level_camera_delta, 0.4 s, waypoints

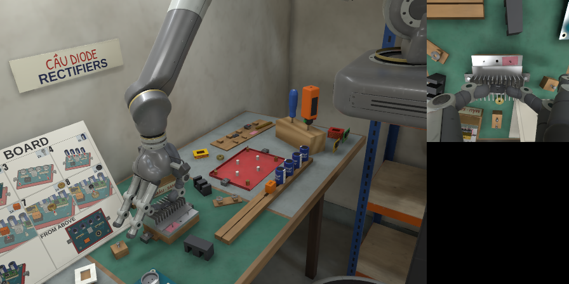R -159 510 683, 0 100 0, -67 0 -74, 30, tips 0 -28 158, 30 122 160, 0 25 160, -30 119 162. Base. Camera 570, -3 44 90, 100 7 0

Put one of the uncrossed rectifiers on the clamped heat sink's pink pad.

R499500499500501500495t500504500i500503498m500496500r500506495 B500500500
